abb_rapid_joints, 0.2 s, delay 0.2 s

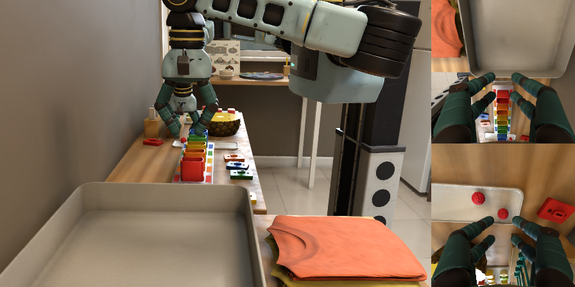R joints 103 36 -120 107 90 -79 78, 432 -185 40, -4 -24 -97, 99 -17 0, 29, tips 19 -22 131, 19 23 131, -19 21 131, -19 -22 131. L joints 91 69 -77 98 -88 103 20, 467 362 200, 0 0 -100, 99 -16 0, 25, tips 19 21 131, 19 -21 131, -19 -20 131, -19 21 131. Torso joints 703. Base. Camera 523 1014 367, -15 -94 -29, -99 16 1
T_ROB_R: MoveAbsJ [102.8,35.9,-120.5,106.6,90.4,-79.0,78.0], vmax, fine, tool0;
T_ROB_R: g_MoveTo 28.7;
T_ROB_R: Set_thumb [18.6,-22.2,131.1];
T_ROB_R: Set_index [18.6,22.6,131.0];
T_ROB_R: Set_middle [-18.6,21.4,130.6];
T_ROB_R: Set_ring [-18.6,-22.2,131.2];
T_ROB_L: MoveAbsJ [91.0,69.2,-77.3,98.4,-87.6,103.3,20.1], vmax, fine, tool0;
T_ROB_L: g_MoveTo 25.2;
T_ROB_L: Set_thumb [18.6,20.9,130.8];
T_ROB_L: Set_index [18.6,-20.5,131.1];
T_ROB_L: Set_middle [-18.6,-20.4,130.6];
T_ROB_L: Set_ring [-18.6,20.8,131.1];
Set_torso [703.5];
Set_base [0.0,0.0,0.0];

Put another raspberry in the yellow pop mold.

T_ROB_R: MoveAbsJ [101.2,35.3,-121.0,105.9,89.1,-77.8,78.4], vmax, fine, tool0;
T_ROB_R: g_MoveTo 28.9;
T_ROB_R: Set_thumb [18.6,-22.8,131.1];
T_ROB_R: Set_index [18.6,23.2,131.0];
T_ROB_R: Set_middle [-18.6,21.1,130.6];
T_ROB_R: Set_ring [-18.6,-22.1,131.1];
T_ROB_L: g_MoveTo 25.3;
T_ROB_L: Set_thumb [18.6,20.3,130.8];
T_ROB_L: Set_index [18.6,-20.1,131.0];
T_ROB_L: Set_middle [-18.6,-20.1,130.7];
T_ROB_L: Set_ring [-18.6,20.1,130.5];
